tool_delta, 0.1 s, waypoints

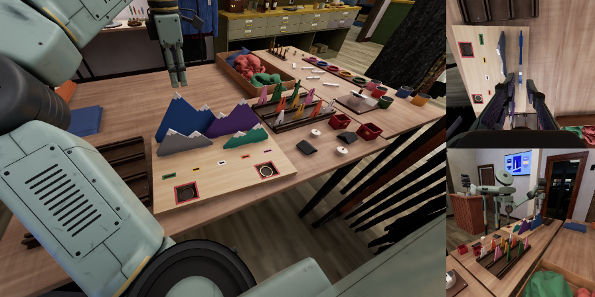R -131 204 472, 0 100 0, -32 0 95, 22. Base. Camera 1308, 0 73 68, 100 0 0

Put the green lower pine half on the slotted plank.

R500500500500500500499 B493464520
